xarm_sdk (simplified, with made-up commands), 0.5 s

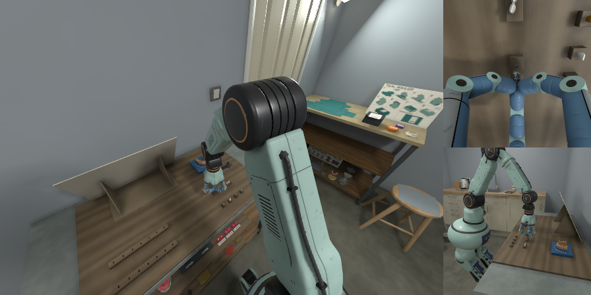R 401 -103 45, -1 1 -100, -85 53 1, 2, tips 0 -10 132, 8 5 132, -7 4 132. Base. Camera 41 154 650, 60 -51 -61, -64 -77 0
arm.set_servo_cartesian([401.3, -102.5, 45.2, 179.4, 0.0, -122.1])
arm.set_gripper_position(12)
arm.move_thumb(0.0, -10.1, 132.2)
arm.move_index(8.1, 5.0, 132.4)
arm.move_middle(-6.6, 3.5, 132.2)
base.move(0.0, 0.0, 0.0)

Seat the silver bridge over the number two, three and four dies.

arm.set_servo_cartesian([406.8, -103.9, 63.8, 179.4, 0.0, -123.1])
arm.set_gripper_position(0)
arm.move_thumb(0.0, -6.9, 130.1)
arm.move_index(3.4, 1.3, 128.6)
arm.move_middle(-2.7, 2.5, 130.1)
base.move(-0.2, 0.1, 0.0)
